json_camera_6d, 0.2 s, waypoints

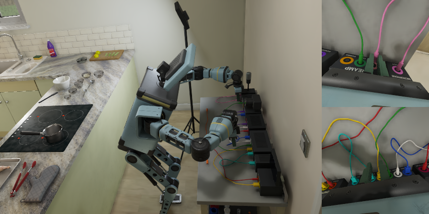R 449 221 1698, 26 82 50, 14 -55 83, 20. L 610 -62 2184, 18 83 52, 13 -54 83, 11. Base. Camera 1239, -13 -84 -53
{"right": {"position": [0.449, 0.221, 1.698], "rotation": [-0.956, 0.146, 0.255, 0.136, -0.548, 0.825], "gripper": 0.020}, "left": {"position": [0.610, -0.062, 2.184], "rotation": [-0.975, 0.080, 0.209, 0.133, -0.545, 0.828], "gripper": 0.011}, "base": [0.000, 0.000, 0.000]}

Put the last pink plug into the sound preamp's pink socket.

{"right": {"position": [0.450, 0.222, 1.698], "rotation": [-0.953, 0.155, 0.262, 0.138, -0.546, 0.826], "gripper": 0.020}, "left": {"position": [0.621, -0.063, 2.182], "rotation": [-0.972, 0.082, 0.222, 0.143, -0.547, 0.825], "gripper": 0.000}, "base": [0.000, 0.000, 0.000]}
